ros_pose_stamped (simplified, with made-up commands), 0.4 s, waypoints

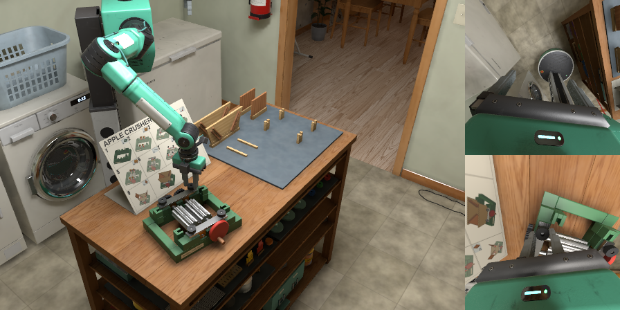R 199 -746 114, 1 0 -100, 81 -59 0, 29. L 352 278 429, -1 0 -100, 0 -100 0, 110. Base. Camera 69 -2018 1138, 18 80 -58, 98 -22 0
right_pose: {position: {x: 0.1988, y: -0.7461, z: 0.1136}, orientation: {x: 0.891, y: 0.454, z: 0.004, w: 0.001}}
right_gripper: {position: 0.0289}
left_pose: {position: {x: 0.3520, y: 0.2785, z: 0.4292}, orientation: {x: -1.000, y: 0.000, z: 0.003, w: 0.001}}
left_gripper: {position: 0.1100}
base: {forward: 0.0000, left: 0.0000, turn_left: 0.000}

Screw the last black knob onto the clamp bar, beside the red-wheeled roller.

right_pose: {position: {x: 0.1989, y: -0.7449, z: 0.1120}, orientation: {x: 1.000, y: -0.012, z: 0.001, w: -0.002}}
right_gripper: {position: 0.0172}
left_pose: {position: {x: 0.3521, y: 0.2787, z: 0.4289}, orientation: {x: -1.000, y: 0.000, z: 0.000, w: 0.001}}
base: {forward: 0.0000, left: -0.0002, turn_left: 0.000}
